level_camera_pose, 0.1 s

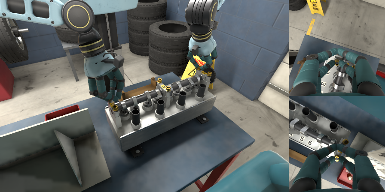R -95 315 356, 23 96 -16, -56 0 -83, 0, tips 19 -5 128, 19 6 128, -19 11 130, -19 -12 131. L 224 314 549, 31 90 31, 72 -1 -69, 0, tips 19 7 128, 19 -5 127, -19 -12 131, -19 12 130. Base. Camera 509, 0 66 75, 100 0 0
R476579339523596484444500417000t500500500i500500500m500500500r500500500 L556579387531590531572499431000t500500500i500500500m500500500r500500500 B500500500

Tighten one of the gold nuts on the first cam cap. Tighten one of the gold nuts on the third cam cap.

R474579337510596473406500465000t500496501i500504501m500498499r500504498 L557578385550586509519499402007t500504502i500493503m500503499r500497499
